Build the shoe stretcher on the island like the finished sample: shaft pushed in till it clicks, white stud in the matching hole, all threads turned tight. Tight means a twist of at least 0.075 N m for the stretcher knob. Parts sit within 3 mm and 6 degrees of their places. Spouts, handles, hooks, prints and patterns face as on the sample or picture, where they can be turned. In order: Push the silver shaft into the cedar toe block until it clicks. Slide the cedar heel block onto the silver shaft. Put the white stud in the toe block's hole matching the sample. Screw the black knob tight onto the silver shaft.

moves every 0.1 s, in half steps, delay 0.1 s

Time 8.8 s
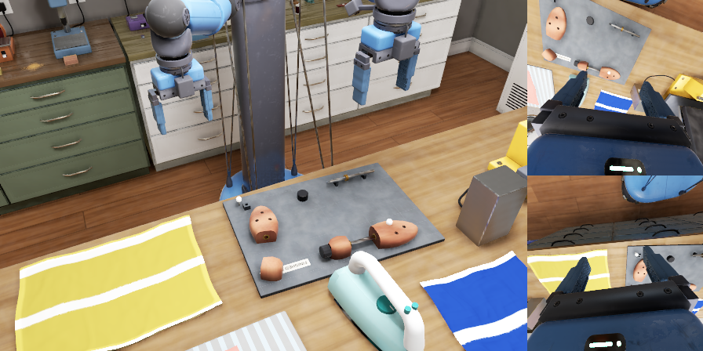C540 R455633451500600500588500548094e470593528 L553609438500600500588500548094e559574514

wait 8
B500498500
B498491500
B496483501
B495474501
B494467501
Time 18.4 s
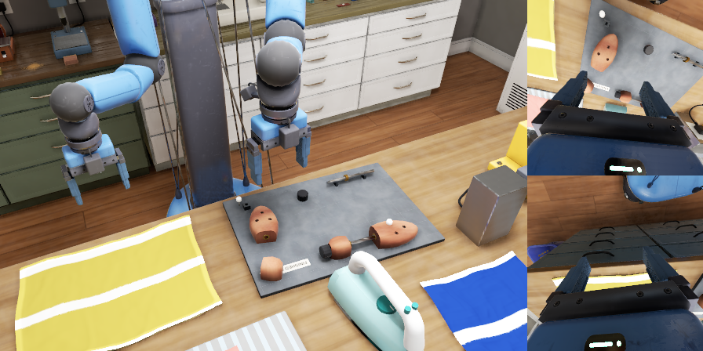C540 R406667435500600500587500549094e421627511 L504643423500600500587500549094e509608499

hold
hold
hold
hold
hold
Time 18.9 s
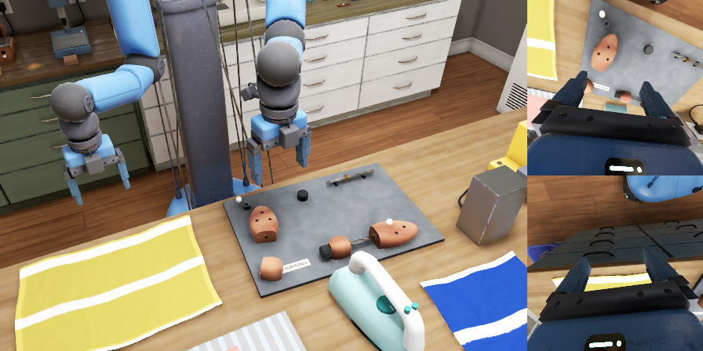C540 R406667435500600500587500549094e421627511 L504643423500600500587500549094e509608499

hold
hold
R502494500 L500496500498500500500
R506490500500496500460 L500492500496502500487
R526484498500482496460 L496498498498506500500
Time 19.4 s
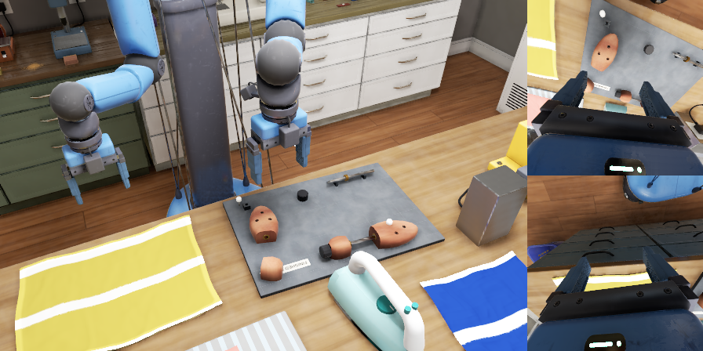C540 R406666435500600500587500549094e420627511 L504643423500600499587500549094e509608499

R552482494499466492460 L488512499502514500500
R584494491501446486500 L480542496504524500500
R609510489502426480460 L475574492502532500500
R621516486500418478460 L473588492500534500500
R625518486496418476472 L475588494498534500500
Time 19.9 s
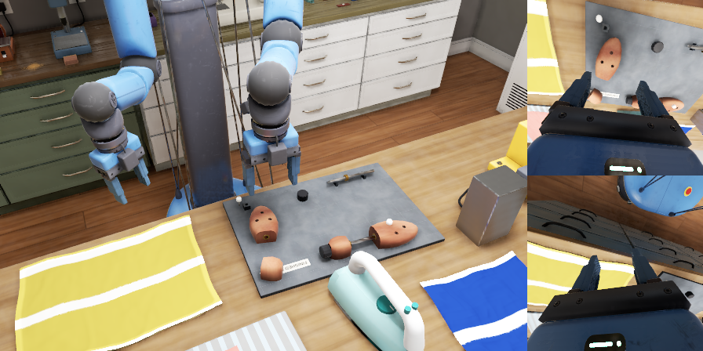C540 R427665433511599503552491585054e419628509 L500654421500600501595500530081e508608499

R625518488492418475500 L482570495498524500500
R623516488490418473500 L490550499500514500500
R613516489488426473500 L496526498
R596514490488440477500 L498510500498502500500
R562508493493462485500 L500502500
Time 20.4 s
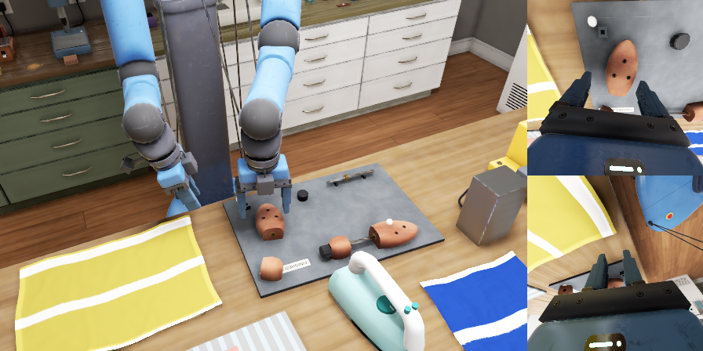C540 R457670430527596510485494599029e420628500 L496669420500600501599500514081e506608499

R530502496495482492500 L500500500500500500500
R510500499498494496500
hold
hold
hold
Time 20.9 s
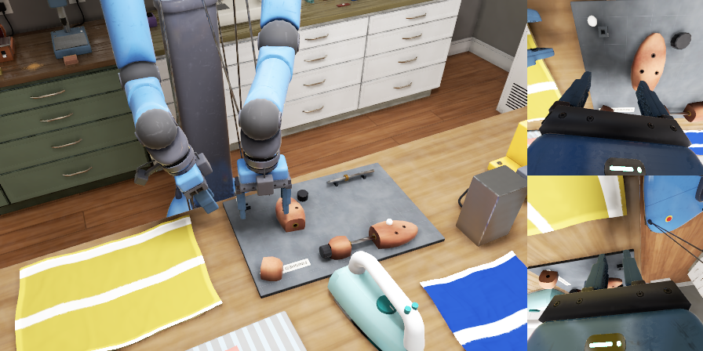C540 R466671429532594512466500594029e421628496 L496669420500600500599500514081e506608500

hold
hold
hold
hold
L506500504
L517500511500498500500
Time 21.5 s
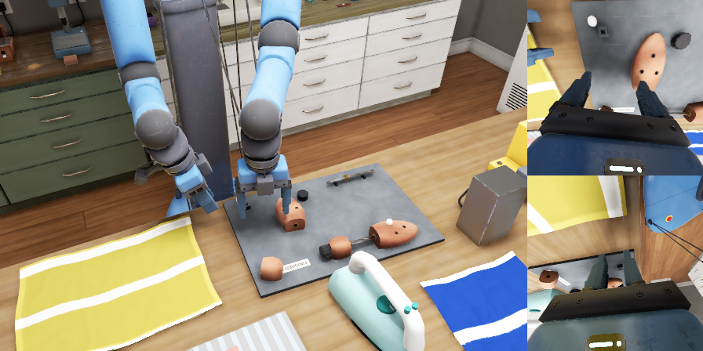C540 R466671429532594512466500594029e421628497 L496669420500600500599500514081e506608500

L538502523500492500500
L557508534500488500500
L553526532500490500500
L538542521500494500500
L519544511
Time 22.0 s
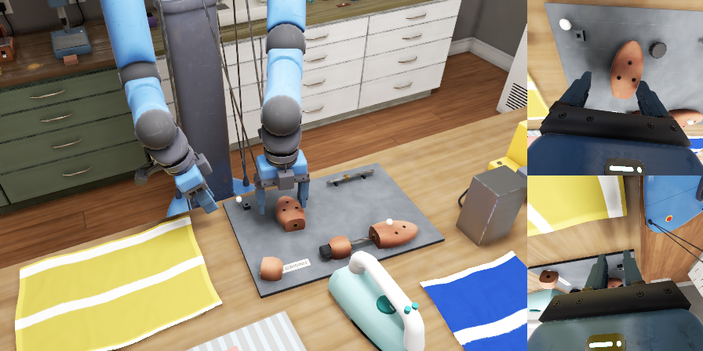C540 R466671429532594512466500594029e421628497 L506671426500600500598500520081e510613506

L504536504500498500460
L500522500500500500460
L500510500500500500460
L500502500500500500460
L500500500500500500490
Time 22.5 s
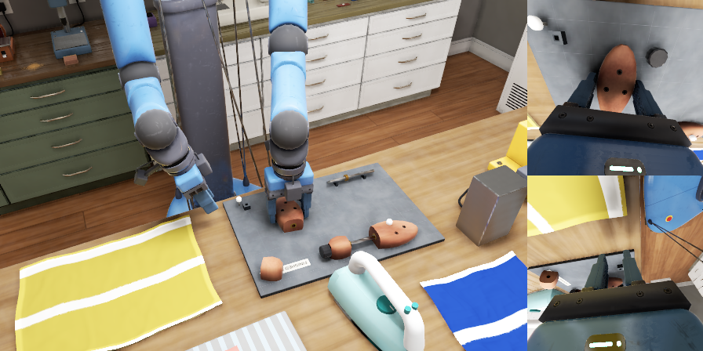C540 R466671429532594512466500594029e421628497 L509680428500600500598500522063e511614507

L500500500500500500490
L500500500500500500490
hold
hold
hold
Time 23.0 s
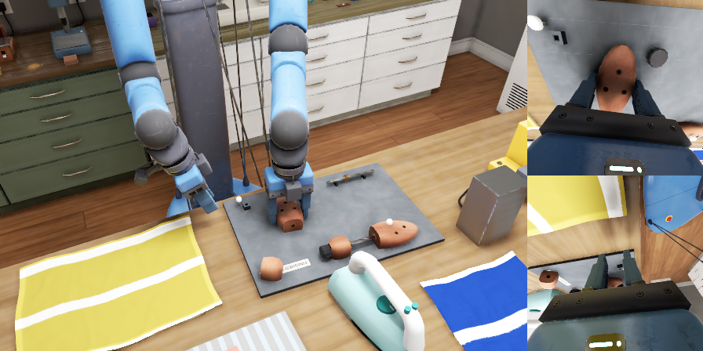C540 R466671429532594512466500594029e421628497 L509680428500600500598500522062e511614507

hold
hold
hold
hold
hold
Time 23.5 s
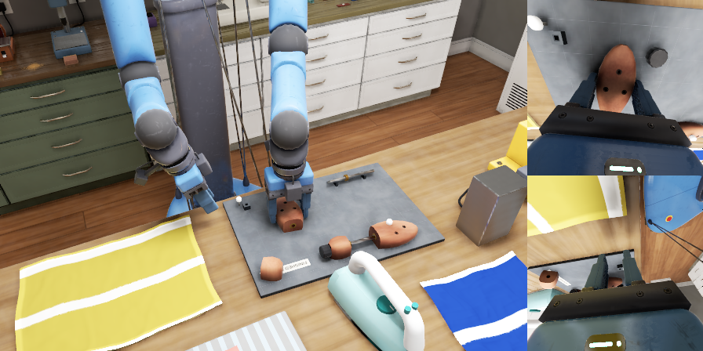C540 R466671429532594512466500594029e421628497 L509680428500600500598500522062e511614507

R500494500 L500496500
R506488502 L500488500
R523480508 L508468501500506500500
R546476518 L522456502500516500500
R574484528 L551460506500534500500
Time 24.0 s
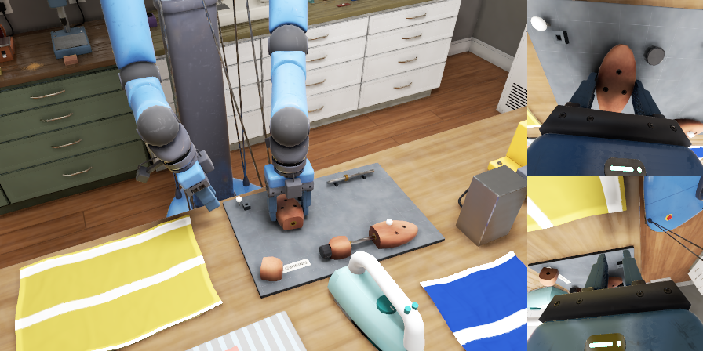C540 R468668429532594512466500594029e421628496 L510677428500600500598500520062e512614508

R599494536 L579472510500554500500
R612498541 L599482510500566500500
R616502543 L607490510500572500500
R614502541 L609492509500576500500
R614502541 L609490509500578498500
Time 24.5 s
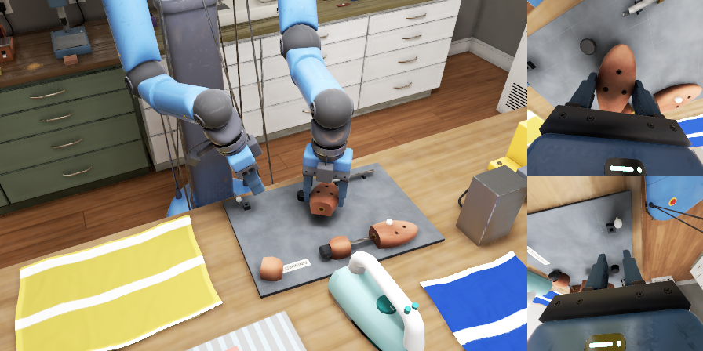C540 R495666439531594512466500594029e427627493 L532670430499600500595501469062e520615509

R614502543 L607490512500576498500
R614502543 L607490512500576498500
R614502541500500498500 L607492510500576500500
R614502541 L603494510500572500500
R611502539 L583502509500558498500
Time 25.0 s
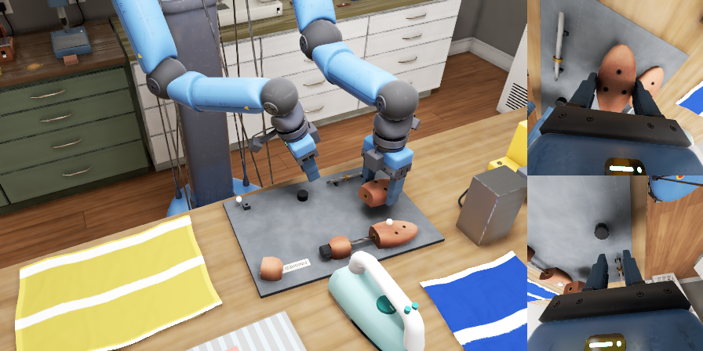C540 R527667451532594511466500594029e442624488 L562668433499600500549501413062e533611507

R603504538 L559512505500542498500
R577510530 L530512502500524498500
R548514518 L510506501
R523510506 L500502502500502500500
R506506500
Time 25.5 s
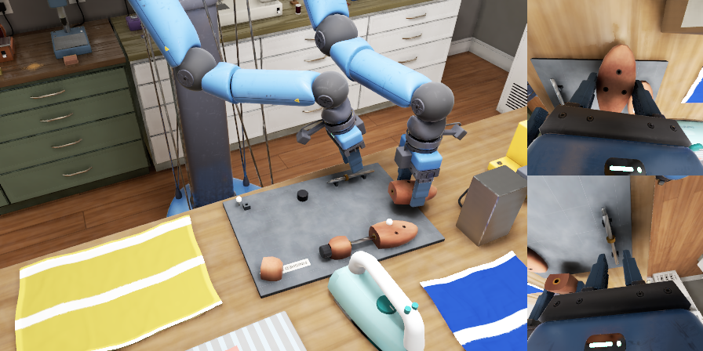C540 R550670460532594512466500594029e458617485 L577670434500600500518500402062e539608505

hold
hold
hold
hold
hold
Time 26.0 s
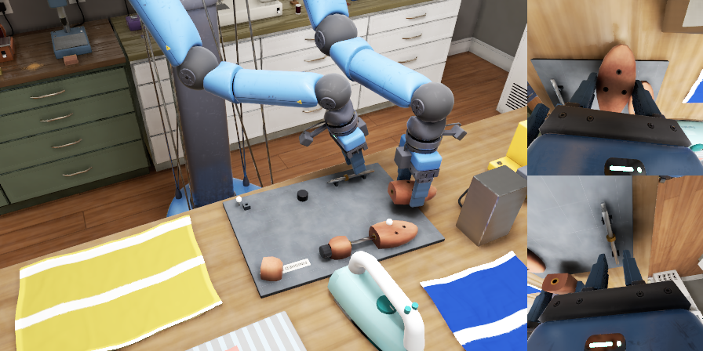C540 R551671460532594512466500594029e459617485 L577670435500600500517501401062e539608505

hold
hold
R500502502 L500498500
R500508502
R500520500
R500530498
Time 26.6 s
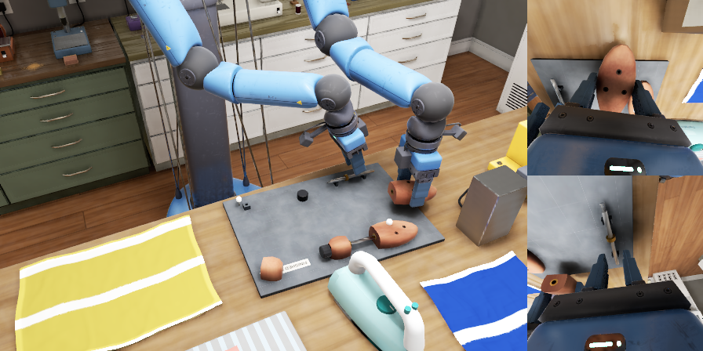C540 R551672460532594512466500594029e459617485 L577670434500600500517501401062e539607505

R500532498
R498526500500500500471
R498516502
R500506502
hold
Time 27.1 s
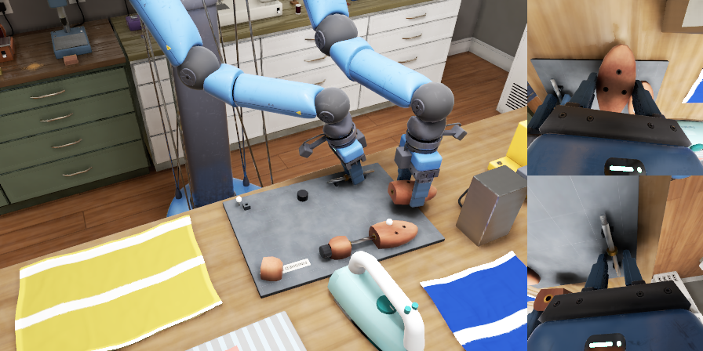C540 R551679460532594512466500594029e459616485 L577670434500600501517501401062e539607505

R500500500
hold
hold
hold
hold
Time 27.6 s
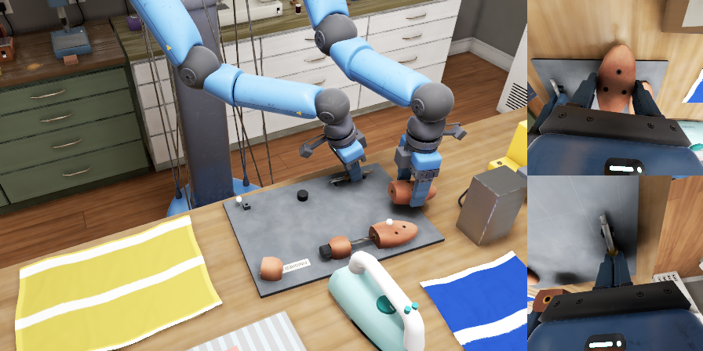C540 R552679460532594512466500594007e460616485 L577670435500600500517500401062e539607505

hold
hold
hold
hold
hold
hold
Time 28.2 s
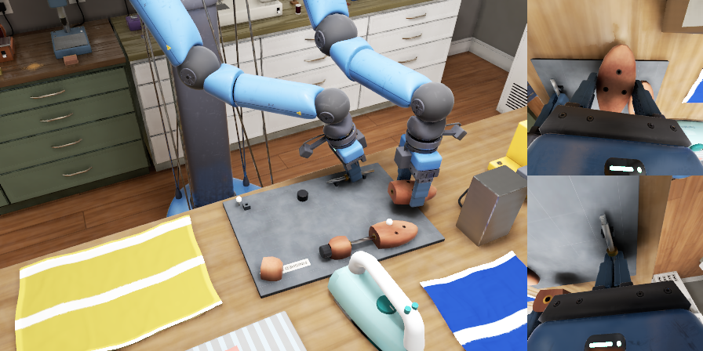C540 R552679460532594512466500594007e459616485 L577670434500600500517500401062e539607505

hold
hold
hold
hold
hold
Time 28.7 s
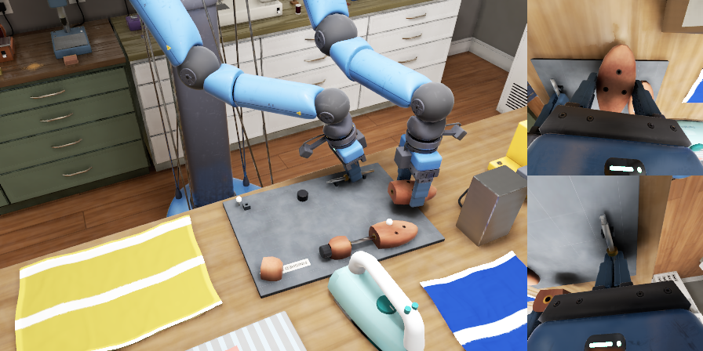C540 R552679460532594512466500594007e459616485 L577670434500600500517500401062e539607505

hold
hold
R500494500 L500494500
R498488498 L500488500
R489472493500502498500 L498480500
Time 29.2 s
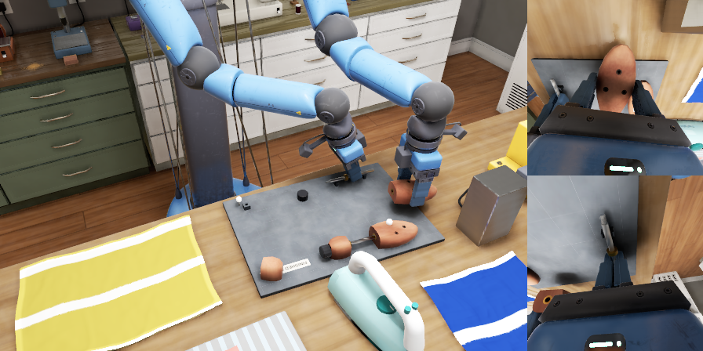C540 R551679460532594512466500594007e459616485 L577670434500600500517500401062e539607505

R476462482500504498500 L494474500
R453468462500506500500 L476484498
R429482445500508500500 L453500494
R417492434500508500500 L423512488
R412496431500508502500 L398518484
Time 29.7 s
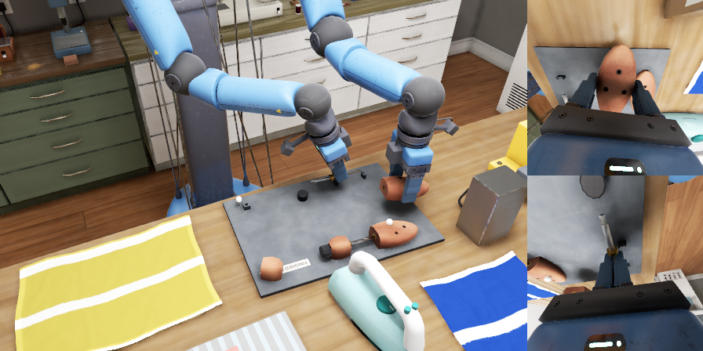C540 R539672450533594510471500596007e451620485 L569667433500600500517500401062e537609506

R412498429498510502500 L386522485
R412500429498510500500 L389524487498500500500
R414500431500510500500 L405530490
R421502436500510500500 L427536490
R444514450498508500500 L457536493
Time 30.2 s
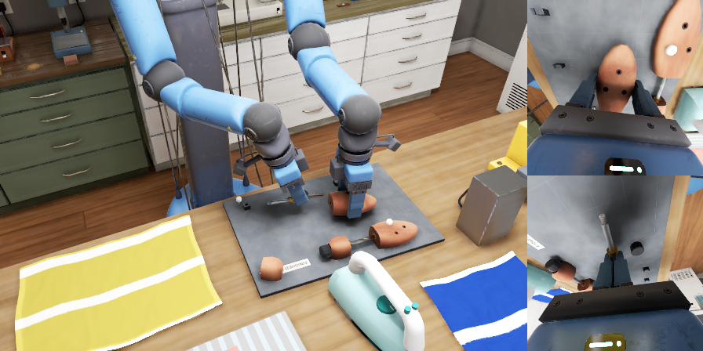C540 R515672430534594507480500598007e439623483 L541674429501600500517500401062e524613508

R473524464 L482530497
R499526484500502502500 L496518500
R514522497
R512514501 L502502502
R504506502
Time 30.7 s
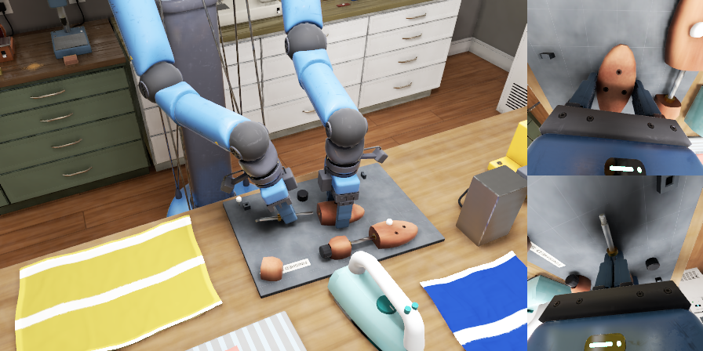C540 R511678424534594506483500599007e438623481 L537680429500600500517500401062e522613507

hold
R500500502
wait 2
R502498500
R506498502
R512498503500502500500
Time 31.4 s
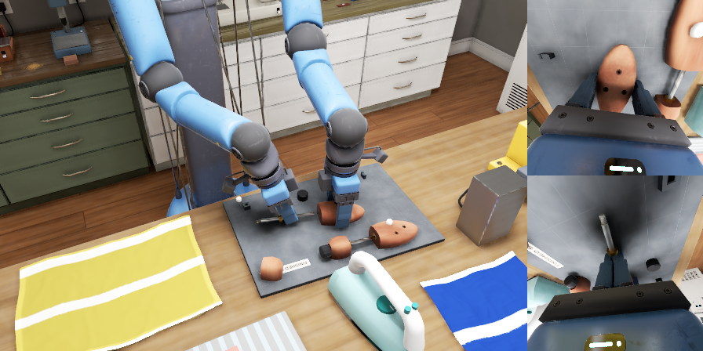C540 R511678424534594505483500599007e438623481 L537680429500600500517500401062e522613507

R520500504
R528500504
R532498503 L498502500
R533498505 L488502499
R524498504 L484502499
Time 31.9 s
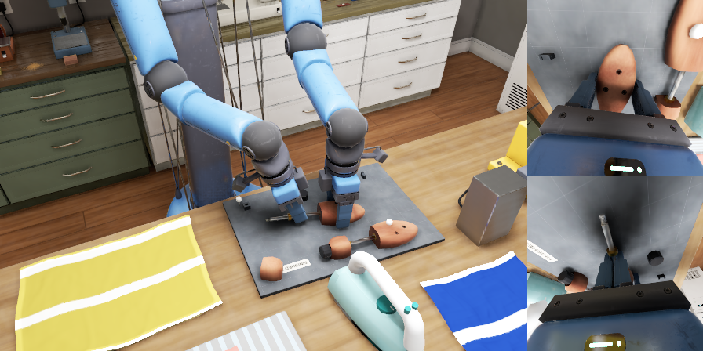C540 R517678425534594505484500599007e441622479 L537680429500600500517500401063e522613507

R522498504 L478502498
hold
R522500504 L476502496
hold
hold
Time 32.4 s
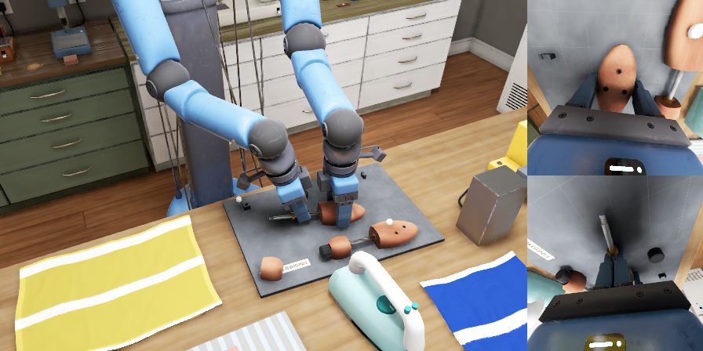C540 R518678425532595505485500599007e443621479 L537680429504600500518500402062e521613507

hold
R524500504 L474502496
R526500504 L472502496499502508500
R529500506 L470502496
hold
R529500506
